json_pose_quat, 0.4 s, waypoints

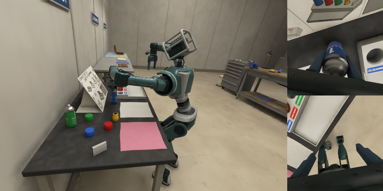R 334 -112 277, 0 0 -100, 0 -100 0, 110. L 450 305 88, 0 1 -100, 20 -98 -1, 52. Base. Camera -279 1066 541, 46 -80 -40, -85 -53 8
{"right": {"position": [0.334, -0.112, 0.277], "rotation": [0.001, -1.000, 0.000, 0.000], "gripper": 0.110}, "left": {"position": [0.450, 0.305, 0.088], "rotation": [0.004, -0.995, -0.099, 0.001], "gripper": 0.052}, "base": [0.000, 0.000, 0.000]}

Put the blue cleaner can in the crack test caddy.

{"left": {"position": [0.450, 0.305, 0.092], "rotation": [0.003, -0.995, -0.099, 0.002], "gripper": 0.041}}
